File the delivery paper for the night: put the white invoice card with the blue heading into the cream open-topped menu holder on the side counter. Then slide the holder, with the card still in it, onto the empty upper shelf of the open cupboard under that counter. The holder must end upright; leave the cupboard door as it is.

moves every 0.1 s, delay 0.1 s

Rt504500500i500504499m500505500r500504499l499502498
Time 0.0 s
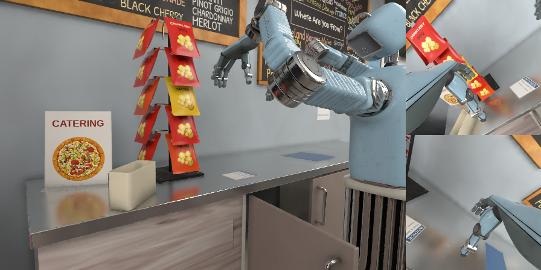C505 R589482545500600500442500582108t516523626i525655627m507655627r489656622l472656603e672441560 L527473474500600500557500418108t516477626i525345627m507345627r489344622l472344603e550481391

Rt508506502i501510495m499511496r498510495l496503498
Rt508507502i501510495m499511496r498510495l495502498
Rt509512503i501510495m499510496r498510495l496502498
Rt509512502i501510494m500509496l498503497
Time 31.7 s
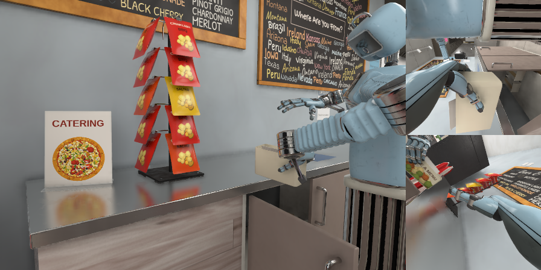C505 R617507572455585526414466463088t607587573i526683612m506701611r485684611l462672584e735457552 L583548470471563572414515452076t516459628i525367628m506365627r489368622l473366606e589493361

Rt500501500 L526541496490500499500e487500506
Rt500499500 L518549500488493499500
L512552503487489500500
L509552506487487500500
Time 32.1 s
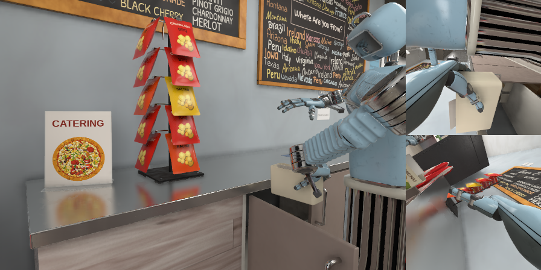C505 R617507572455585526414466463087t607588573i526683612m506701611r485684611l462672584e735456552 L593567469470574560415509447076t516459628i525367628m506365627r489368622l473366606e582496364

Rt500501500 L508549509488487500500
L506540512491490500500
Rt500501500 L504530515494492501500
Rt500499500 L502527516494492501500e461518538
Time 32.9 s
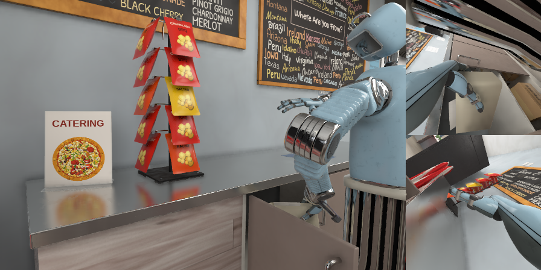C505 R617507572455585526414466463088t607587573i526683612m506701611r485684611l462672584e735457552 L596600482454583532435493424076t516459628i525367628m506365627r489368622l473366606e558516389

Rt500501500 L501523550500493503500
Rt500499500 L500522550501493503500
L500522550501493504500
L500522550501493504500
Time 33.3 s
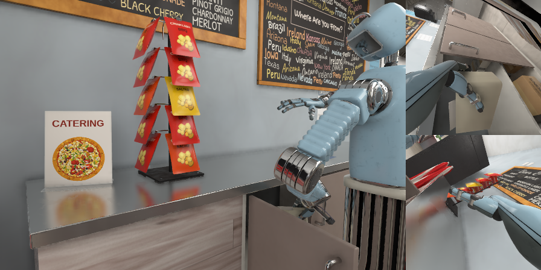C505 R617507573455585526414466463087t607588573i526683612m506701611r485684611l462672584e735457552 L596611504446580526444489418076t516459628i525367628m506365627r489368622l473366606e560537407

Rt500501500 L500522550501492503500
L500522550501492503500
Rt500501500 L499522550501493504500e525524544
Rt500499500 L499523550501493504500t499493501i499512499m502502501l500501501e527520546
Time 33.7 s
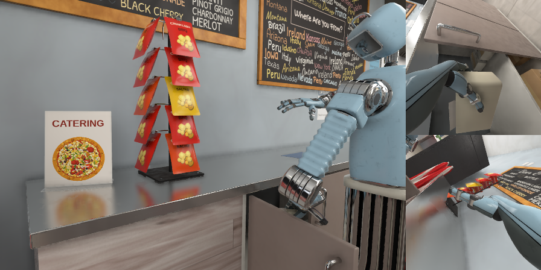C505 R617507573455585526414466463088t607588573i526683612m506701611r485684611l462672584e735457552 L596622526439577519455486412076t516459628i525367628m506365627r489368622l473366606e569552426

Rt500499500 L499523550502492503500e531517546
L499523550502492503500
Rt500501500 L500521547503493503500
L502517543506494502500e535503543
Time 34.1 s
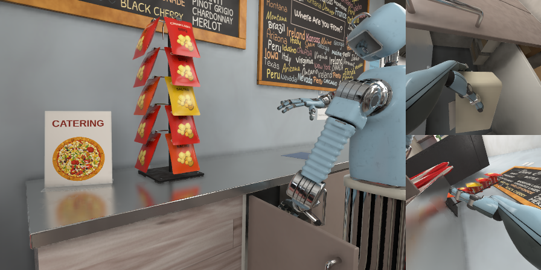C505 R617507573455585526414466463088t607587573i526683612m506701611r485684611l462672584e735457552 L596632549433573512467485407075t516458629i525368628m507365627r489368622l473366606e583559448

Rt500501500 L505510529509496500500e526501528
Rt500499500 L507501511511499498500
L505498499509500497500
hold
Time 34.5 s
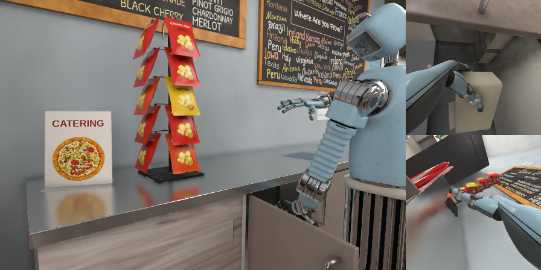C505 R617507573455585526414466463087t607588573i526683612m506701611r485684611l462672584e735457552 L598636563431571516473496404075t515458629i525368628m507365627r489368622l473366606e595561460

Rt500501500 L499499499501500500500
hold
Rt500501500 L500500499
R500501499t500499500 L500502498
